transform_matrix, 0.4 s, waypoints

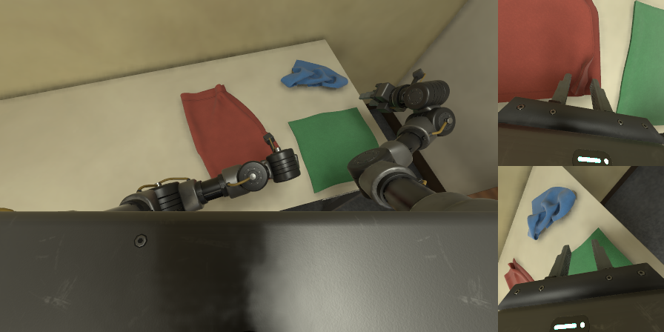R 644 -432 269, 60 22 -77, -21 -88 -42, 40. L 417 -98 198, 42 -6 -90, 14 -98 13, 37. Base. Head 0 66. Camera 110 0 876, 41 0 -91, 0 -100 0
right matrix: 0.769 -0.213 0.602 0.644 -0.416 -0.882 0.219 -0.432 0.484 -0.419 -0.768 0.269; gripper: 0.040
left matrix: 0.896 0.139 0.422 0.417 0.179 -0.982 -0.057 -0.098 0.406 0.127 -0.905 0.198; gripper: 0.037
base: 0.000 0.000 0.000
head: 0.000 1.151

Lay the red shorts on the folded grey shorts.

right matrix: 0.770 -0.213 0.602 0.644 -0.416 -0.882 0.220 -0.432 0.484 -0.420 -0.768 0.269
left matrix: 0.892 0.130 0.432 0.423 0.184 -0.979 -0.087 -0.121 0.412 0.157 -0.898 0.203; gripper: 0.050
base: 0.000 0.000 -0.001
head: 0.001 1.150
